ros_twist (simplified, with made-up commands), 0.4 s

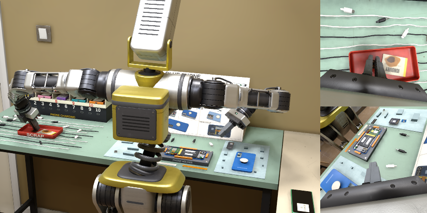R 404 -226 77, -45 62 -64, 81 58 0, 0. L 380 650 22, 44 -14 -88, -30 -95 0, 8. Base. Camera -1453 -405 871, 91 22 -34, 24 -97 1

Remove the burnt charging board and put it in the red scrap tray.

right_twist: {linear: {x: 0.000, y: 0.000, z: 0.000}, angular: {x: 0.00, y: 0.00, z: 0.00}}
right_gripper: {position: 0.000}
left_twist: {linear: {x: 0.000, y: 0.000, z: -0.002}, angular: {x: 0.00, y: 0.00, z: 0.00}}
left_gripper: {position: 0.023}
cmd_vel: {linear: {x: 0.000, y: 0.000}, angular: {z: 0.000}}
